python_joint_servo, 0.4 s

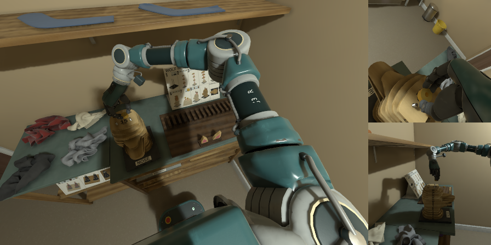R joints 101 16 -106 74 137 -63 -67, 535 98 318, 0 -1 -100, -36 93 -1, 20, tips 15 28 124, 23 63 125, 6 63 125, -10 43 56, -22 42 51. Torso joints 805. Base. Head -20 53. Camera 124 -27 718, 56 -20 -80, -34 -94 0
arm.servo_j([1.758, 0.282, -1.846, 1.295, 2.393, -1.092, -1.166])
arm.gripper.move(0.020)
arm.move_thumb(0.015, 0.028, 0.124)
arm.move_index(0.023, 0.063, 0.125)
arm.move_middle(0.006, 0.063, 0.125)
arm.move_ring(-0.010, 0.043, 0.056)
arm.move_little(-0.022, 0.042, 0.051)
torso.move(0.805)
base.move(0.000, 0.000, 0.000)
head.move(-0.351, 0.930)

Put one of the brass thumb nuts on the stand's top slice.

arm.servo_j([1.740, 0.286, -1.845, 1.284, 2.384, -1.093, -1.181])
arm.gripper.move(0.005)
arm.move_thumb(0.017, 0.040, 0.121)
arm.move_index(0.023, 0.056, 0.123)
arm.move_middle(0.006, 0.059, 0.123)
arm.move_little(-0.021, 0.042, 0.051)
head.move(-0.350, 0.929)
